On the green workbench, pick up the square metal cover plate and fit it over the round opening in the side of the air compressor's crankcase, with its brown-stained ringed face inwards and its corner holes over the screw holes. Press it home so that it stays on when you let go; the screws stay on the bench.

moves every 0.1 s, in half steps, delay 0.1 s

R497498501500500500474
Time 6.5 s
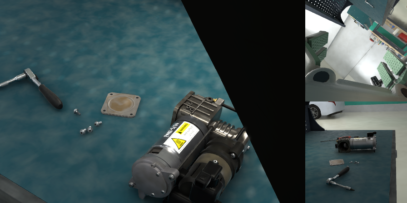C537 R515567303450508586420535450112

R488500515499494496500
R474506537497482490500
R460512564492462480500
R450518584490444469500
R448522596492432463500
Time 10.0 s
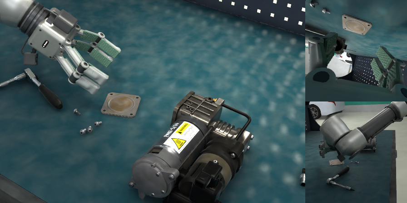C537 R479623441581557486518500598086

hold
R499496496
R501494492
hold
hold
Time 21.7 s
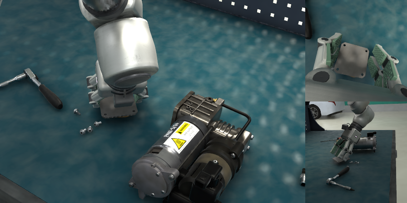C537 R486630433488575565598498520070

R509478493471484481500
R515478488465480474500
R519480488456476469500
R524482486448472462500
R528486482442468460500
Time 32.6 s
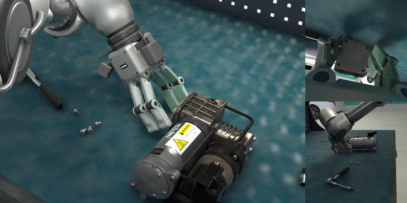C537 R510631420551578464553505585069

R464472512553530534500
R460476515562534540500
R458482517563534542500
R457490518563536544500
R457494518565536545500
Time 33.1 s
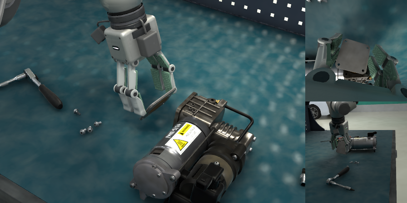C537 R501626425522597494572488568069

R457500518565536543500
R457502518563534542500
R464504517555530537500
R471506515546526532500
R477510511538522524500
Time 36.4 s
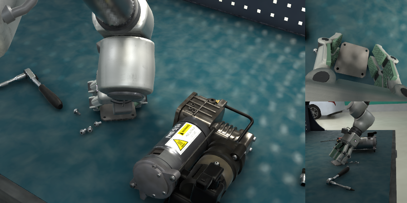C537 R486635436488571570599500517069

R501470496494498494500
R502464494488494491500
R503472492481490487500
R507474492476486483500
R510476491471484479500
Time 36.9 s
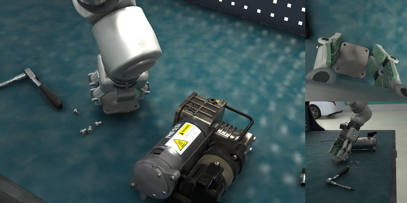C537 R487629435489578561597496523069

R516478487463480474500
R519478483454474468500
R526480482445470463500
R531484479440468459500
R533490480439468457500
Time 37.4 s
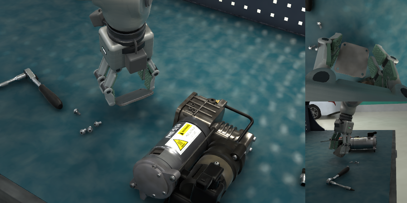C537 R492625431501597526587487547069

R533496480439466457500
R531502479437466458500
R531508479437466458500
R528514481439466458500
R528520481443468462500
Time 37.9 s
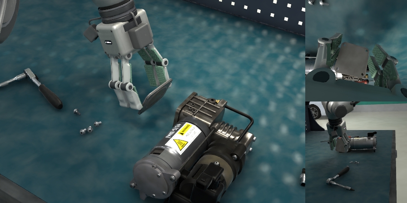C537 R500625426534592479564494577069

R526522482459476472500
R523520483475486482500
R513510488488494491500
hold
hold
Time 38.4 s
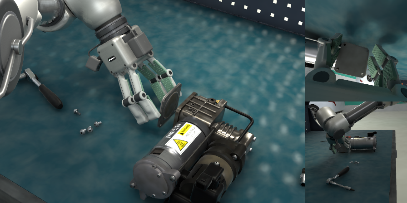C537 R506630423553576463551505586069

R497496497
R497498497
R500502494
R505508491
R514508486499502502500
R521506484
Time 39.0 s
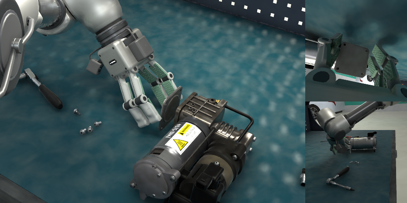C537 R507632422553576463552505585069

R529504479
R532502476
R523498483
hold
hold
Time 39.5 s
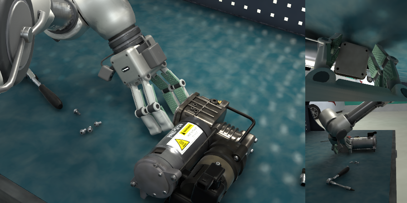C537 R512633419552577463552506585069

R505500491
hold
R510506489
R516512487
R516512487
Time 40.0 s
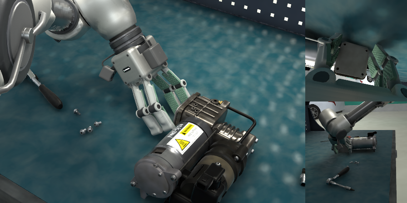C537 R513633419553577463552506585069

R511506487497502501500
hold
hold
hold
hold
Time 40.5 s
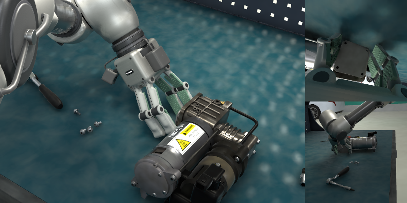C537 R514634419553577463551506586070

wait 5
R494496498500502500500
R483488506502502501500
R474478512508504507500
R467466516519510511500
R462458518537522522500
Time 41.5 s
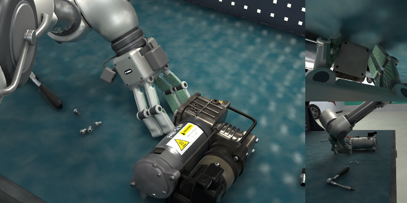C537 R512634419551579465551505586070

R460468515552530534500
R460472515560534541500
R457478518563536542500
R456484520563536542500
R455490520563536542500
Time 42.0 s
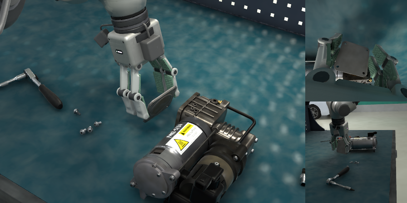C537 R502627425521597494572488568069

R455496520565534545500
R455498520563534544500
R462500516557530538500
R469504514546526532500
R477506511537522526500
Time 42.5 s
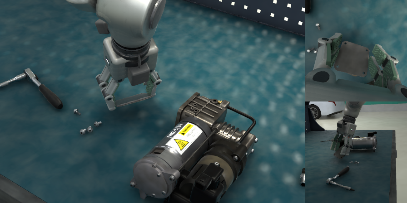C537 R491627431493589544593489536069

R482508508532518522500
R485512505527514518500
R490518505522510515500
R493524502514506509500
R498526499505502504511
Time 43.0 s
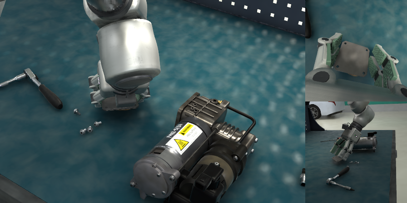C537 R487631433488572568598499519069

R501516498
hold
hold
hold
hold
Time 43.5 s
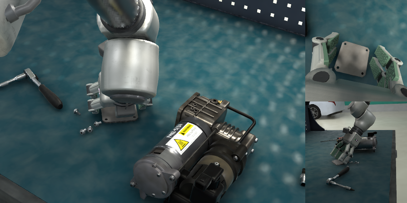C537 R487635434487571569598500518080

hold
hold
R498498499500502500500
R497498501500504500477
hold
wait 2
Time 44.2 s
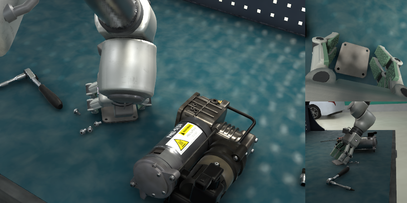C537 R487635434488571570599500517075

hold
hold
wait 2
R501484498499500497500
R501470498495496496500
R503466497488492491500
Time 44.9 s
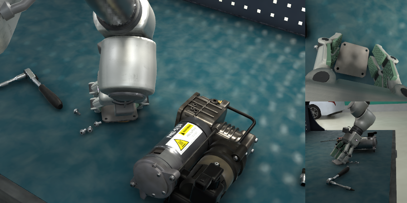C537 R487633434488571569599500517069

R506472494481490487500
R506476494476488483500
R511476493471486481500
R514480490464482476500
R522480487456478469500
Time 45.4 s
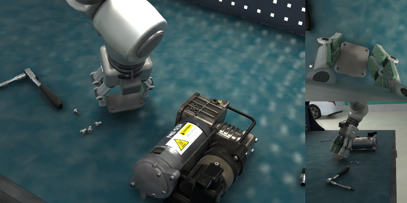C537 R489627432490585552595493529069

R525484484447472464500
R531488484440470459500
R533494484439468458500
R533498484437468458500
R531504484436466460500
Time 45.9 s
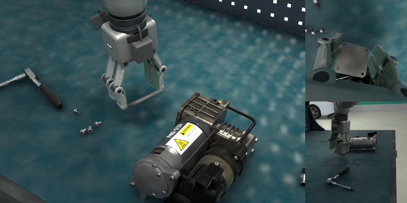C537 R496625429512599506580487558069

R531510484436466460500
R531518484438468460500
R530524483443470462500
R526526482457478472500
R521522482475486482500
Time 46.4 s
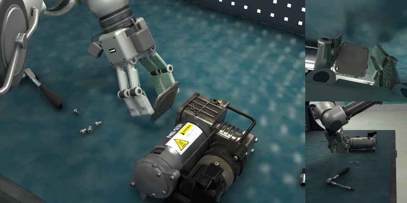C537 R505630426546582466558501581069

R515512488488494491500
R505502493
hold
hold
R497496497499500502500
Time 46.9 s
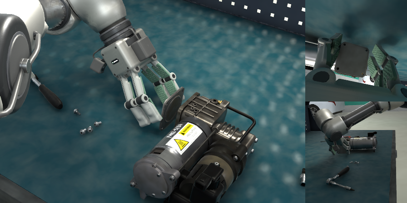C537 R507632424552576461555505583069

R500496494497500503500
R529500474
R558504457
R550502463
R519498482
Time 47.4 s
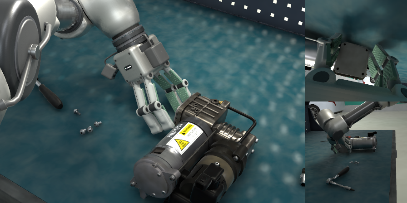C537 R514633419550577460555507583070

hold
hold
R501496496
R496498499501498498514
hold
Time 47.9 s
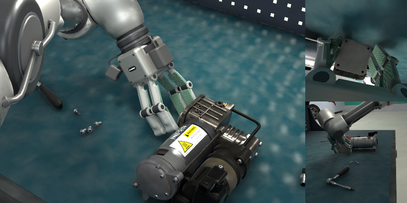C537 R515633418550577460556507583070

R496496499
hold
hold
hold
hold
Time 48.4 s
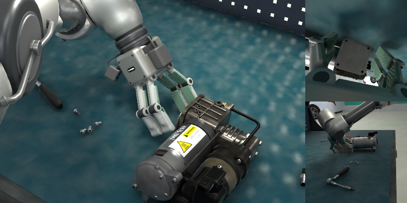C537 R514633418551576460555507583085

hold
hold
R488488504
R479476510
R482458508
R493442502502504501500
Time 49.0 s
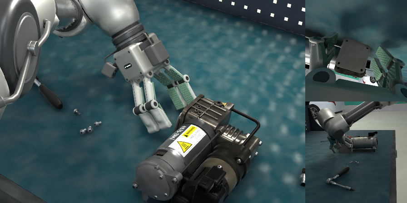C537 R512632420551576460555507583085

R504424495510522502500
R515414488521546501500
R523422483529562502500
R526438482533570502500
R528456481533572502500
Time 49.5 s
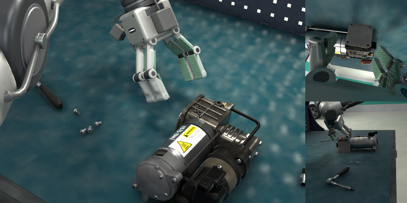C537 R514614419539582458575498566085

R528468481533572502500
R528478482533572503500
R527482484533572502500
R527494484533570502500
R524500486533570502500
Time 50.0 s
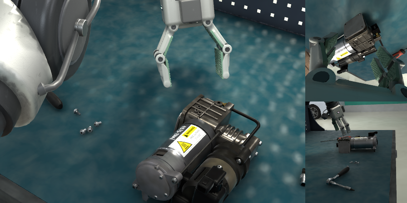C537 R521607415513594468599488506085

R523512489533568503500
R521522490531564503500
R514528492523546502500
R509526493515528499500
R504516495
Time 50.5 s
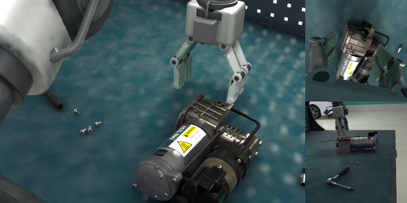C537 R527612413499599490586496450085

R501504496
hold
R499496497500500500500
R497500497
R497510497
